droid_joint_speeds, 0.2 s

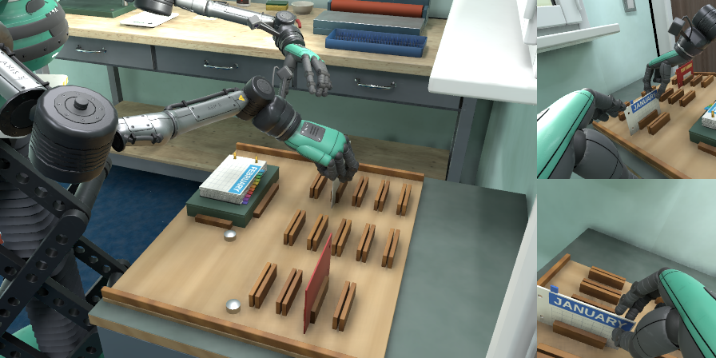R joints 59 38 -75 90 16 -60 98, 619 -137 84, 29 23 -93, 88 -45 17, 14, tips 15 32 125, 24 62 126, 6 61 125, -10 40 66, -22 39 59. L joints 62 39 -67 57 141 -60 -64, 573 128 137, -14 -61 -78, -55 71 -45, 96, tips 15 12 123, 21 -106 124, 4 -106 125, -13 -107 122, -28 -104 102. Torso joints 324. Base. Camera 446 -974 580, 5 86 -52, 100 -6 0

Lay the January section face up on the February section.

[0.00, 0.00, 0.00, 0.00, 0.00, 0.00, 0.00, 0.88, 0.000, 0.015, 0.000, 0.000, -0.017, 0.000, 0.003, -0.012, 0.000, 0.000, 0.000, 0.000, 0.000, 0.000, 0.000, 0.00, 0.00, 0.00, 0.00, 0.00, 0.00, 0.00, 0.00, 0.000, 0.000, 0.000, 0.000, 0.000, 0.000, 0.000, 0.000, 0.000, 0.000, 0.000, 0.000, 0.000, 0.000, 0.000, 0.000, 0.000, 0.000, 0.00]
